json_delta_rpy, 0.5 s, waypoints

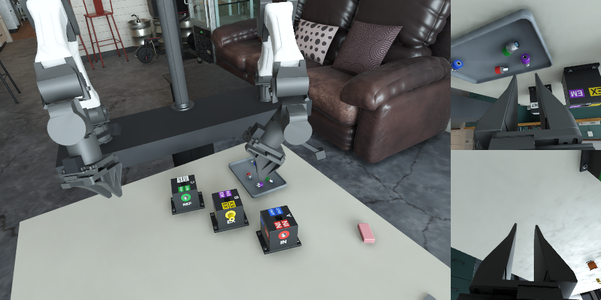R 417 -276 103, 32 0 -95, 49 86 17, 24. L 447 76 45, -18 -56 -81, 95 -31 0, 24. Camera 982 -200 522, -79 27 -55, 37 92 -8

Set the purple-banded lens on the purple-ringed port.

{"right": {"position": {"x": 0.1, "y": 0.0, "z": 0.0}}, "left": {"position": {"x": 3.8, "y": -0.6, "z": -26.3}, "rotation": {"roll": 0.3, "pitch": -0.2, "yaw": -1.0}}}
